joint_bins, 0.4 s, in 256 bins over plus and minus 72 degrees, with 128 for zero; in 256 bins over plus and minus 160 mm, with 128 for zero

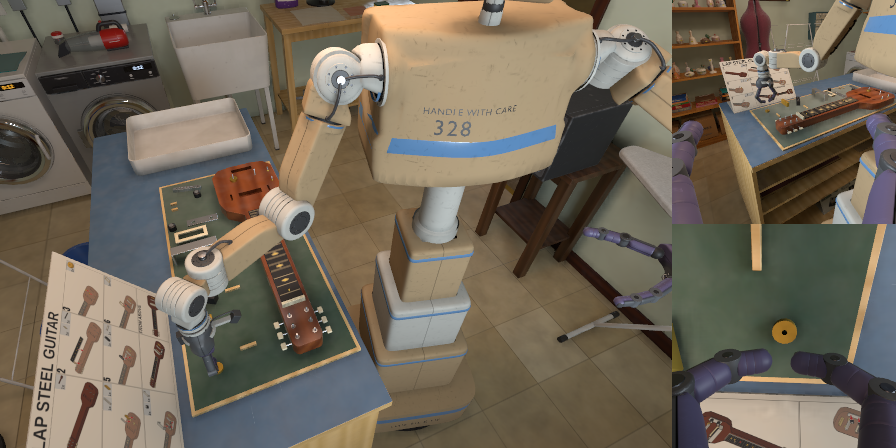R joints 18 20 50 66 -20 -93 -47, 299 -599 65, -1 0 -100, 97 25 -1, 13, tips 0 -17 131, 0 13 130. L joints 60 40 -58 70 -72 59 108, 381 128 372, -25 -97 -7, -97 25 0, 126, tips 0 75 146, 0 -74 147. Torso joints 711. Base. Camera 724 -377 888, -69 9 -71, 14 99 -1

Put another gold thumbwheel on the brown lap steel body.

128 128 128 127 128 129 128 74 128 126 129 128 130 128 128 128 128 128 128 128 128 255 128 128 128 128 128 128 128 128 128 128
